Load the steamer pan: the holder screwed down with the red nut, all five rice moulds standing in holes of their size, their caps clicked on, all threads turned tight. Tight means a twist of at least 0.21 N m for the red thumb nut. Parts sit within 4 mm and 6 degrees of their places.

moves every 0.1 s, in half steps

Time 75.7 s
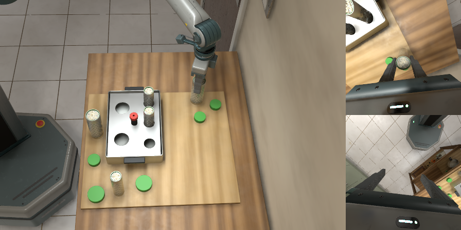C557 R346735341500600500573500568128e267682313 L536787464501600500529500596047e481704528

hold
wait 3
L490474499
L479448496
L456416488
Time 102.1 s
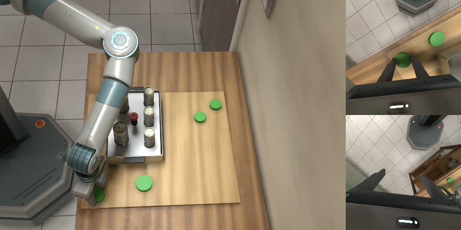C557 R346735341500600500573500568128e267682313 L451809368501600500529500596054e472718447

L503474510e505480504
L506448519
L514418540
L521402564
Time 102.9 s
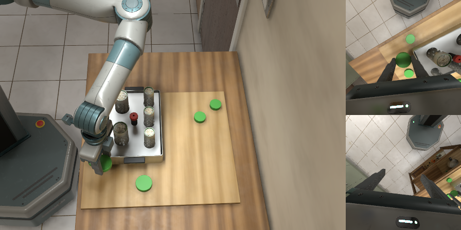C557 R346735341500600500573500568128e267682313 L458782386501600499529501596054e480702466

L538408603
L540424611e518460612
L541448615e514470617
L540470611
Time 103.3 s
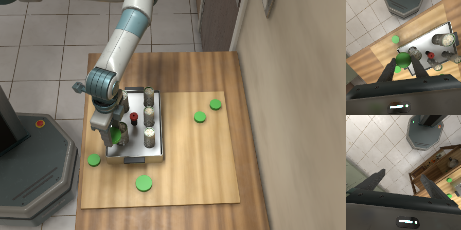C557 R346735341500600500573500568128e267682313 L466771404501600499529501596054e484695485

R499498503 L531498586
L521518557
L510520529
L504512511
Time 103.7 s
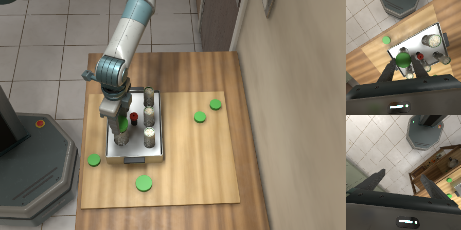C557 R346735341500600500573500568128e267682313 L469773413501600500529500596054e485696497

hold
hold
hold
hold
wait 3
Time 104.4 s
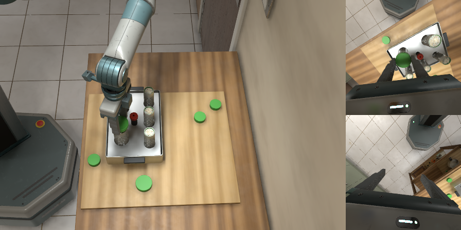C557 R346735341500600500573500568128e267682313 L470773414501600500529500596054e485696497

L497510502
L497520502
L497528502
L498530501
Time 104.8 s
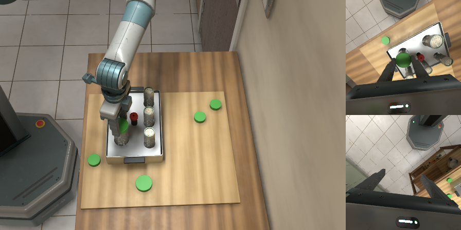C557 R346735341500600500573500568128e267682313 L469776414501600500529500596054e485698497

L498534501
L499536503
L499534503
L499534503
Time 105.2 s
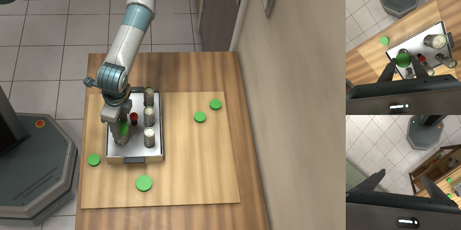C557 R346735341500600500573500568128e267682313 L469780414501600500529500596054e485700496

L499536503
hold
hold
hold
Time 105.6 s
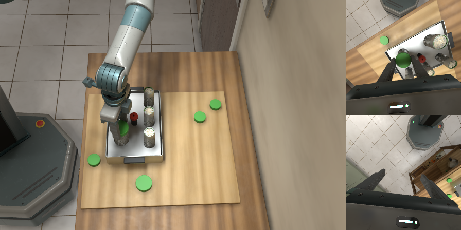C557 R346735341500600500573500568128e268682313 L469780414502600500529500596054e485700496

hold
hold
L499516503
L499502503
L498490501
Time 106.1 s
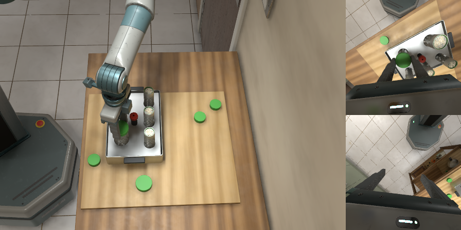C557 R346736341500600500573500568128e268682313 L469780413501600500529500596054e485700496

L497480502
hold
L496482505
L498490504
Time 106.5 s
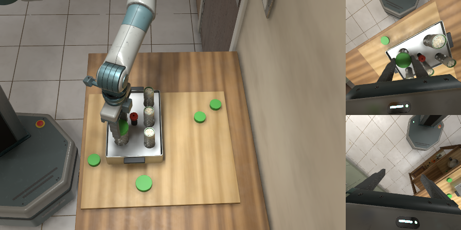C557 R346735341500600500573500568128e267682313 L469778413501600500529500596054e485700497

hold
hold
hold
hold
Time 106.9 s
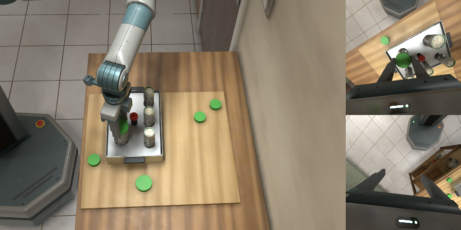C557 R346735341500600500573500568128e267682313 L469778414501600500529500596054e485699497

hold
L498506501
L498514501500500500515
L498516501
hold
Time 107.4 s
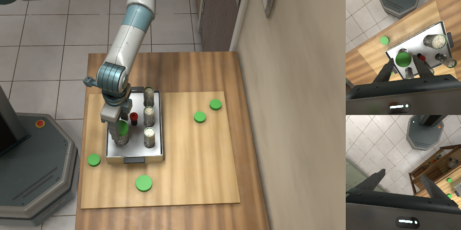C557 R346735341500600500573500568128e267682313 L469780414501600500529500596069e485700496

hold
hold
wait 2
L498478501e499482494
L495458499e499474494
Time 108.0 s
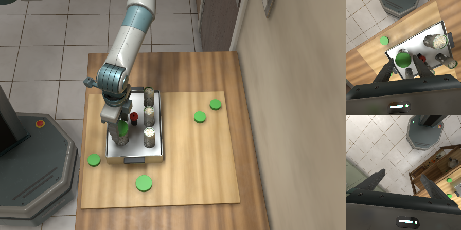C557 R346735341500600500573500568128e267682313 L469780414501600500529500596069e485700496

L481446490500496500500
L463450480500492500500
L441468465500488500500
L422486453500484500500
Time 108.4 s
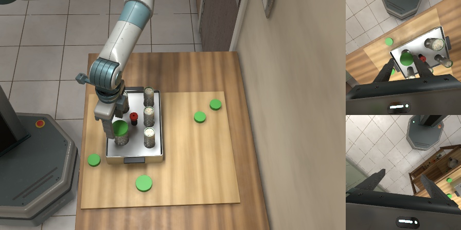C557 R346735341500600500573500568128e267682313 L464772411501600500526500597069e485695493

L418510450500484500500
L427534454500484500496
L442564464498488501500
L454592471498490501500e492546442
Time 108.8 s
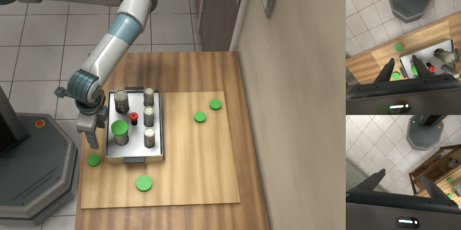C557 R346735341500600500573500568128e267682313 L452777402501600500517500599065e484698480

L463610480498492501500
L469612483500494500500
L480596489
L488574495
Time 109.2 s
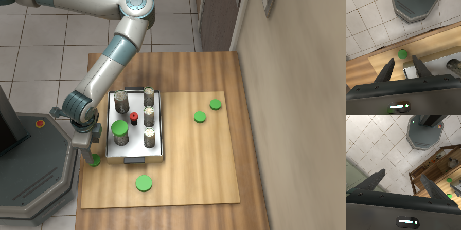C557 R346735341500600500573500568128e267682313 L446795399501600501513499599065e482707473

L496542500497498499500
hold
L499504503
hold
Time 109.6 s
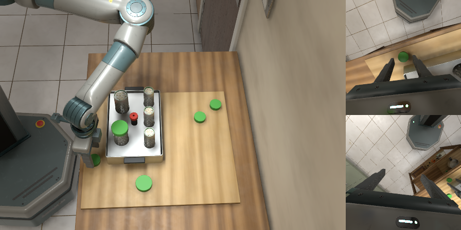C557 R346735341500600500573500568128e267682313 L446800399501600500512500599065e482711472

hold
hold
L501516502
L501534502
L501546502
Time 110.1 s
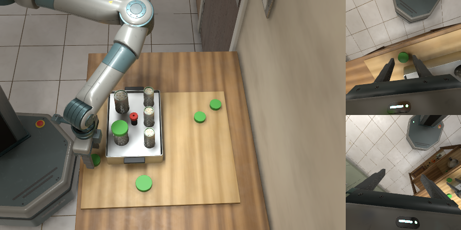C557 R346735341500600500573500568128e267682313 L446803399501600500512500599065e482712472

L501544502
L499530503
hold
hold
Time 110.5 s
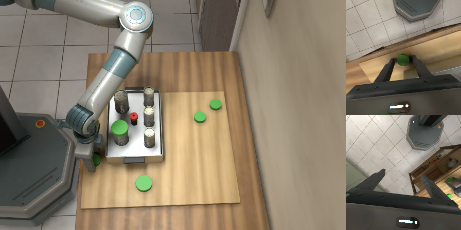C557 R346735341500600500573500568128e267682313 L446809399501600500512500599065e482716472

L498498501500500500460
L499498503500500500460
L501498502500500500460
L501498502500500500490
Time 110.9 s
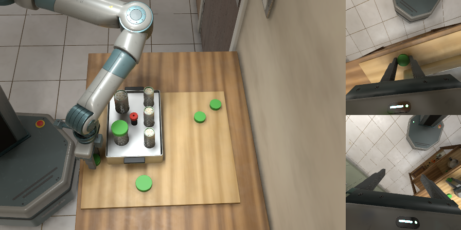C557 R346735341500600500573500568128e267682313 L446809399501600500512500599042e482716472

L498498501500500500490
L498498501500500500490
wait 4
L499476503
L500448504
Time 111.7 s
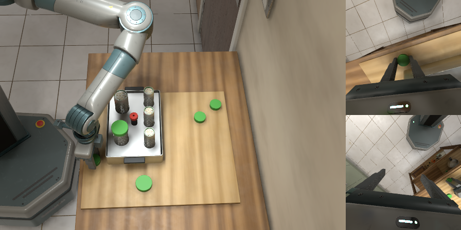C557 R346735341500600500573500568128e267682313 L446809399501600500512500599042e482716472

L503410505e507448512
L508386509e508432518
Re504498500 L518372515e509424527
L527370524e508428537
